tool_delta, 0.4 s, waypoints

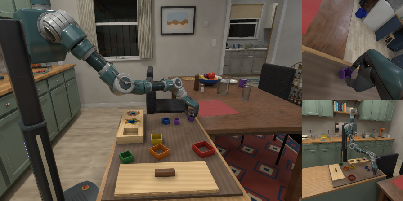R 234 445 950, 1 100 0, 97 -1 -22, 9, tips 15 29 124, 16 64 125, 6 44 72, -10 40 64, -21 39 57. Base. Camera 492, -1 34 94, 100 2 0

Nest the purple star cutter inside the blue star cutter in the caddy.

R500500487500500500491t501511497i501490498m500500495r500500496l501501498 B500500500
